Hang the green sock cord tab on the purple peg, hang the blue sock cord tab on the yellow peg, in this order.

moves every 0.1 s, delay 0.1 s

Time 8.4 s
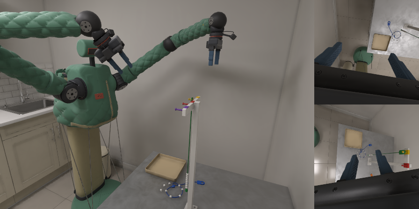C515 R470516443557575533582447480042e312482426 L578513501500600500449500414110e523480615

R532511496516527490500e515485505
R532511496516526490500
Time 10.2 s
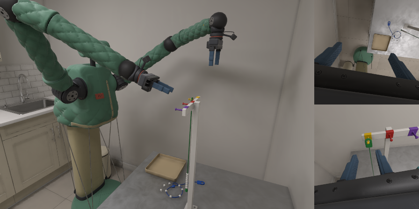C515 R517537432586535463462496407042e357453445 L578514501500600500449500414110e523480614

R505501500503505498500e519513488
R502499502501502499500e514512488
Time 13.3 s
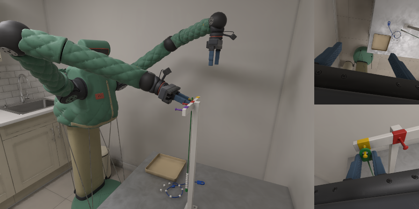C515 R537547422584535459456501410025e373485419 L578514501500600500449500414110e523479615

R499498502
R498497502
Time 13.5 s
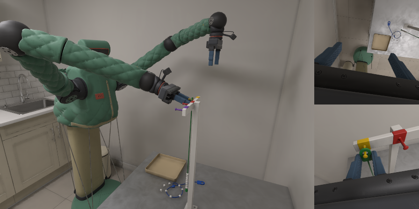C515 R537547422584535459456501410024e373485419 L578514501500600500449500414110e523479615

R498496502
R498496503
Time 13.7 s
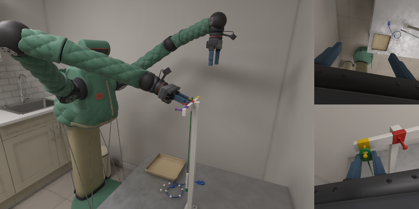C515 R537547422584535459456501410024e373485419 L578513501500600500449500414110e523479615

R498496503
hold
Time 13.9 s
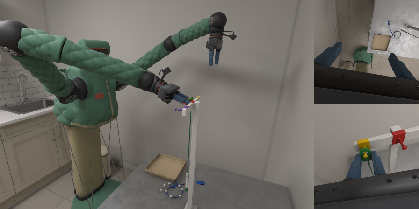C515 R537546422584535459456501410024e373485419 L578513501500600500449500414110e523479615

R499498502
hold
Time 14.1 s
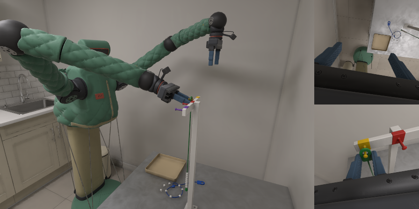C515 R537546423584535459456501410024e372484419 L578513501500600500449500414110e523479615

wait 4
R500498503
hold
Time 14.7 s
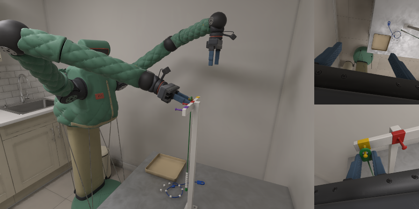C515 R537546422584535459456501410024e372485419 L578514501500600500449500414110e523479615

R500498502
hold
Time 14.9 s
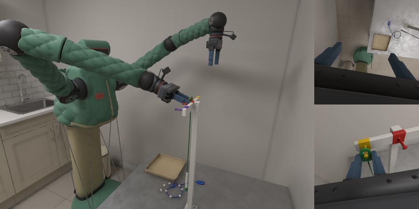C515 R537546423584535459456501410024e373484419 L578514501500600500449500414110e523479615

hold
R499498501
R499497501
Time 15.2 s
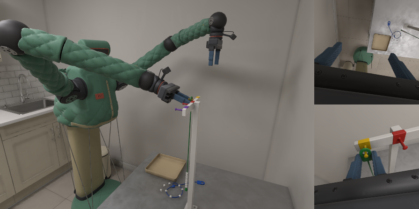C515 R537546423584535459456501410024e373484419 L578514501500600500449500414110e523479615

R498497502
R497498502
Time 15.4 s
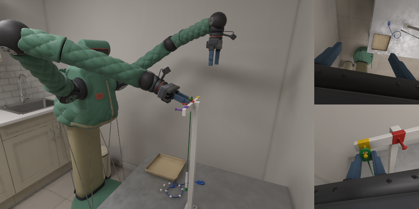C515 R537546422584535459456501410024e373484419 L578514501500600500449500414110e523479615

R496498503
R495498504
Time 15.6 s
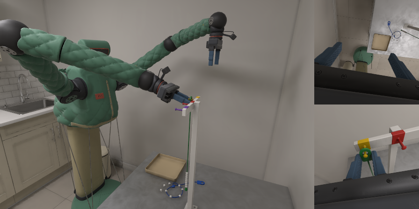C515 R536546422584535459456501410024e372484419 L578514501500600500449500414110e523479615

R494498505
R493498506
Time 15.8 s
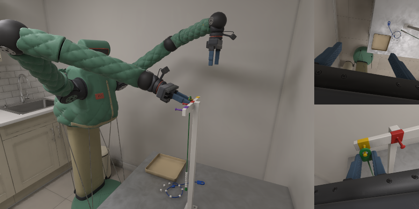C515 R535546423584534459456501410024e371484419 L578514501500600500449500414110e523479615

R493498505
R493499505
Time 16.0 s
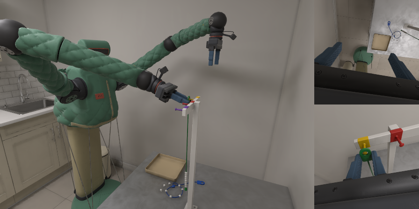C515 R534546424584534459456501410024e370484419 L578514501500600500449500414110e523479615

R492499505
R490498505e500507496
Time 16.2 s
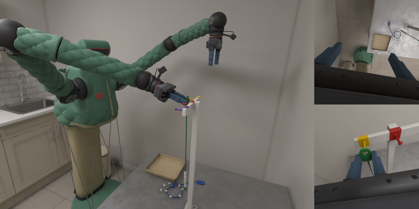C515 R532546424584534459456501410024e369484419 L578513501500600500449500414110e523479615

R488498501e497508495
R487498496
